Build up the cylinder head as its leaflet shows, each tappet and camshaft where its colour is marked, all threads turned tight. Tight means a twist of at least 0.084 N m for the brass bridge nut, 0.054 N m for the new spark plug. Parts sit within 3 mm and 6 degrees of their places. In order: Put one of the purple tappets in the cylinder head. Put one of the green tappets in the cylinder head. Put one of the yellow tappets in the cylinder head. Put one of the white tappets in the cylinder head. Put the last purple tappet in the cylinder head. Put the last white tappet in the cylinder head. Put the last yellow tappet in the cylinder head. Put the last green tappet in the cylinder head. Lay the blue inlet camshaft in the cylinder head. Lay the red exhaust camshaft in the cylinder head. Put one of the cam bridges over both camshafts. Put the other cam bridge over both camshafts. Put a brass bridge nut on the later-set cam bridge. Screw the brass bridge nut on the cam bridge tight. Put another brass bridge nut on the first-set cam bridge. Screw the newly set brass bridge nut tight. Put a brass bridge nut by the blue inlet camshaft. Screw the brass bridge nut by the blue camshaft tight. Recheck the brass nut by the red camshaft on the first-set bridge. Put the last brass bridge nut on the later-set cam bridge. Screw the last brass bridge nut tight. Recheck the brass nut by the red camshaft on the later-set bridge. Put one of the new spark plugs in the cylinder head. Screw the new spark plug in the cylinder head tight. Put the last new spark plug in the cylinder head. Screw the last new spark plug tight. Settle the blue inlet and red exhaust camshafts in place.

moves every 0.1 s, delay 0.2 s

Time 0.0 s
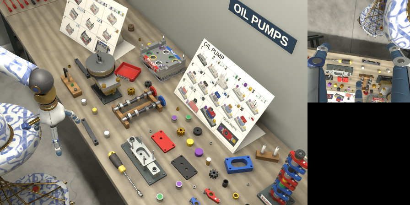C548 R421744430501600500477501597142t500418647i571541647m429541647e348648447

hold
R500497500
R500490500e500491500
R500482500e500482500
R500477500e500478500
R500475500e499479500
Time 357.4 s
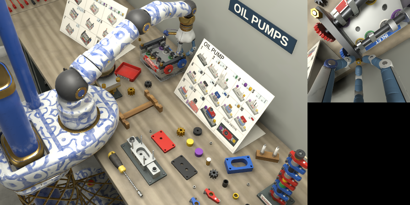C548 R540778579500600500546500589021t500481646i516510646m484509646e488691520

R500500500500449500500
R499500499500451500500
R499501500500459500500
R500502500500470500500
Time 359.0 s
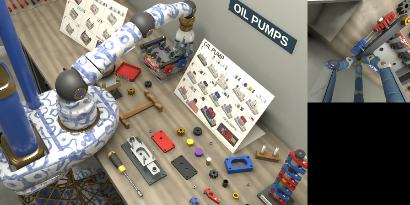C548 R540778578500600500425500567013t500486646i513508646m488507647e491692517

R499500500500524500500i496498500
R499500500500537500500t500504498i496498498m505497497
R500500500500547500500t500511496i491496495m512493494
R501500500500552500500t500516493i487493491m518490489
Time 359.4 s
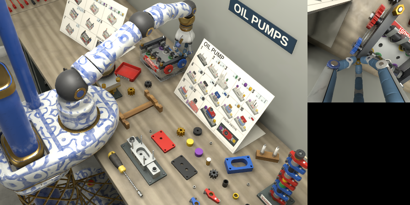C548 R540778579500600500447500585011t500485647i511506647m488507647e491692518

R500500500500553500500i486492491m517489489
R500499500500553500500
R500499500500553500500
R500499500500552500500
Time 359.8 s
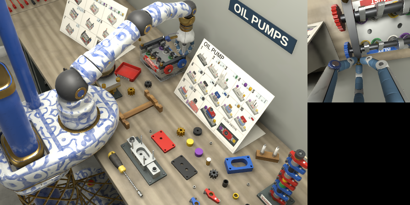C548 R540778578500600500522500597007t500488646i510506646m490507647e489691519

R500499500500552500500
R500499500500553500500
R500499499500551500500
R499499499499540500500
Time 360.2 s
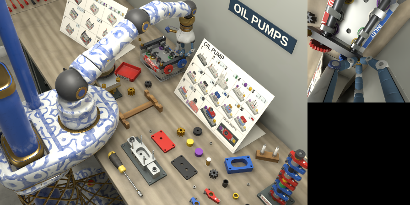C548 R540778579500600500586500551007t500488646i510506646m490507647e487691521

R499499500499526500500
R500499500500513500500m516487490
Rt500510494i488493492m513489491
R500499499500501500500t500509495i491495494m511490493
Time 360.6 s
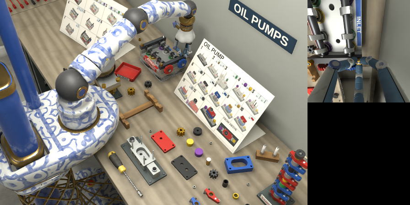C548 R540778579500600500600500501007t500488646i510506646m490507647e485692523

hold
R499499500t500509496
Rt500507497i492496496m508493495
R499499500500499500500t500502499i497499499m503497498
R499499500500496500500t500499500i501500500m499500500
R500499500500489500500i501500500m499500500
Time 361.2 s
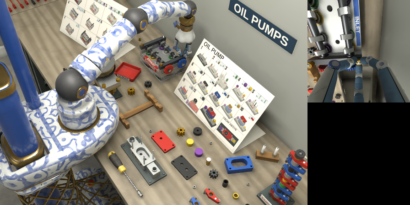C548 R540778578500600500600500499008t500488646i510506646m490507647e485692523

R500499500500482500500t500498500i502500500m499501500
R500499499500471500500t500497500i502501500m499501500
R500498499501461500500t500496500i503502500m498502500
R500498500501458500500m498501499
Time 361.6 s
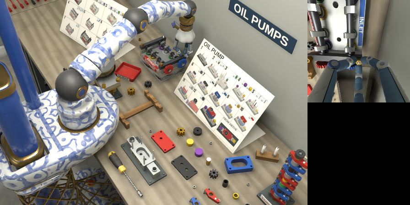C548 R540778579500600500599500515012t500486647i512507646m487508647e485692523

R500499500500458500500
R500501500500464500500m498501500
R500502500500471500500i501500500
R500501500500481500500m499500500
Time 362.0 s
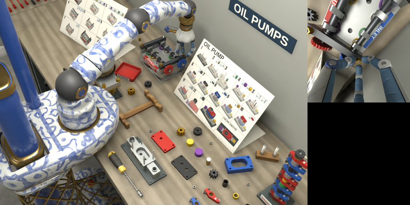C548 R540777579500600500572500570018t500482647i514509646m486509647e487691521

R500500500500490500500
hold
hold
R500500500500495500500t500503500i498499501m503498500
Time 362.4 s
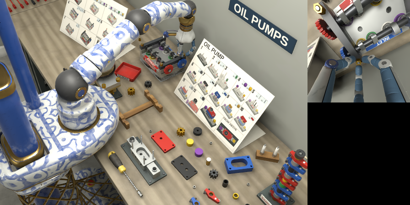C548 R540778579500600500547500588019t500482647i515509646m485509647e488691520

R500500500500490500500t500505500i497498501m504497500
R501500500500489500500t500505500i496498500m504497500
R501500500500490500500t500505500i495497500m505497500
Rt500501500i495497500m505497500
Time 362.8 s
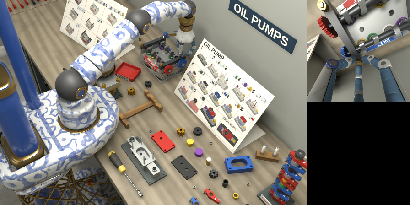C548 R540778579500600500539500592016t500485647i514508647m486508647e488691520

Ri495497500m501500500
R500500500500501500500t500507497i493496496m508496496
Rt500517491i482490487m519489487
R500500500500502500500t500524485i474485478m528484478
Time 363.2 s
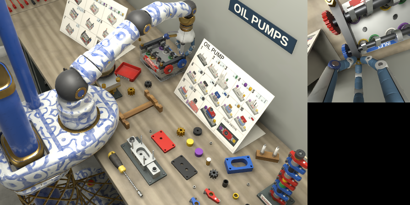C548 R540778579500600500531500595010t500486648i511506648m489506648e488692520

R500500500500504500500t500519489i479488484m523486483
R500499500500513500500m522487484
R500499500500524500500
R500499500500535500500
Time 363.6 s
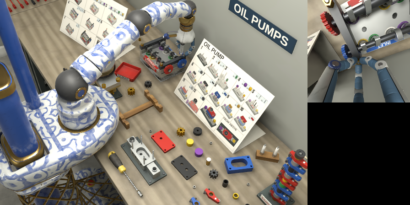C548 R540778579500600500534500594006t500488646i509505646m490506646e488692520

R500499500500543500500
R500499500500544500500t500520488i476487482m524485482
R500499500500541500500t500523486i473485479m526483478
R500499500500536500500t500525484i471484476m528481475
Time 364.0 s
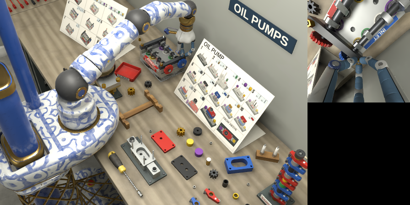C548 R540778579500600500576500566007t500488646i510505646m490506646e487692521

R500499500500531500500
R499499500500526500500i470486476m527480476
R499498500500523499500m526480477
R500498501500521499500
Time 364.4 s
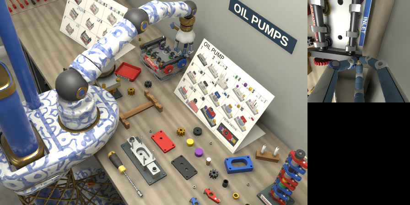C548 R540778578500600500599500515006t500488646i511503646m492507646e485692523

R500498501500519500500i468488476m524478477
R500498501500516500500
R500498501500514500500
R500498501500513500500i467490475m523476477
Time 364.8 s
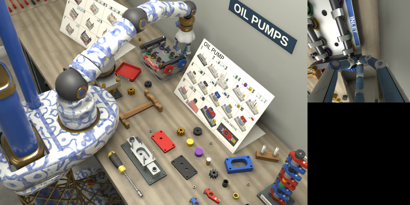C548 R540778578500600500598500482006t500488646i512502646m493508646e484692523

R500498501500511500500
R501498500500509500500i467491476m522473477
R500498500500507500500
R500498499500504499500t501522486i471495480m520472478
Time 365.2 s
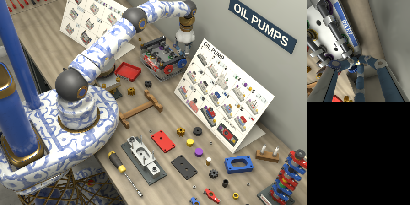C548 R540778579500600500593500463007t500488646i511502646m493510646e484692524

Rt501523486m522471476
Rt501523485i473498482m524470473
R498500497500500501500t501523485i473499483
Ri473500483m524469472
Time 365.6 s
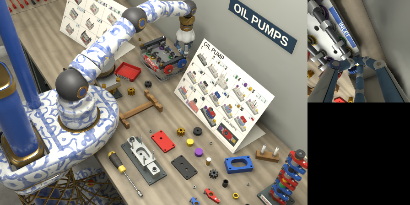C548 R541778579501600501590499457005t500489646i507499643m491510647e484692524

Rt500518489i479497487m523476479
Rt500506497i493499497m508492495
Rt500499500i501500500m499500500
Rt500499500i501501500m499500500
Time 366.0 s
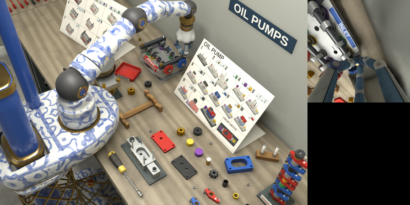C548 R541778579501600501590500457005t500489646i507499643m490510647e484692524

Rt500499500i501501500m498500500
R499500498t500498499i500502499m497500499
Rt500495500i503504500m494502500
Rt500493500i505507501m493500499
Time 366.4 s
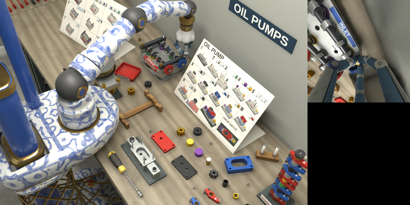C548 R540778579500600501590500456010t500487647i511500644m489511648e484692524

Rt500496500i506509502m496499500
Rt500498500i506509502
Ri502505501
Ri500501501m500499500
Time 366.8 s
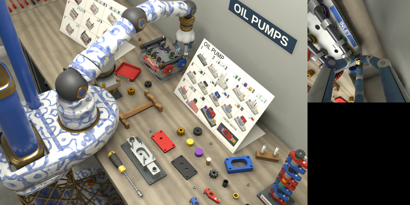C548 R540778578500600501590500457021t500481646i515506645m483511647e484691524

hold
hold
R500500500500499500500t500501500i499499499m502498499
R500500500500497500500t500505498i494497497m507496497
R500500500500490500500t500501500i498499499m503498499
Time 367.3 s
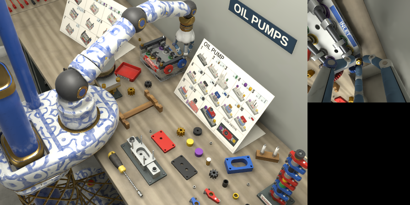C548 R540778578500600500590500457023t500480646i517510647m483510647e484691524

R500500500500484500500t500504499i494497498m506497498
R500499500500483500500t500498501i502501502m497502501
R500498500500486500500
R500498500500487500500m496503502
